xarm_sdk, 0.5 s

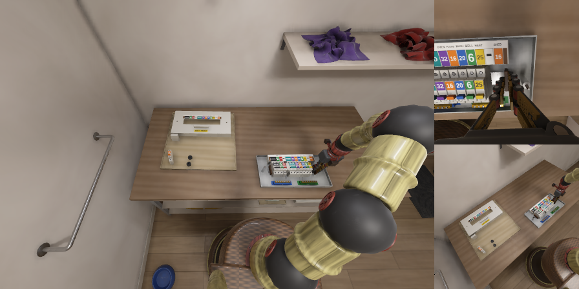R 505 -346 863, 0 0 -100, 9 -100 0, 7. Base. Camera 49 191 1759, 54 5 -84, 8 -100 0
arm.set_servo_cartesian([504.8, -345.6, 863.1, -180.0, -0.2, 5.2])
arm.set_gripper_position(45)
base.move(0.0, 0.0, 0.0)

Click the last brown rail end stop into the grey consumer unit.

arm.set_servo_cartesian([503.9, -345.1, 868.8, -179.9, -0.4, 5.2])
arm.set_gripper_position(142)
base.move(-0.2, 0.1, 0.0)
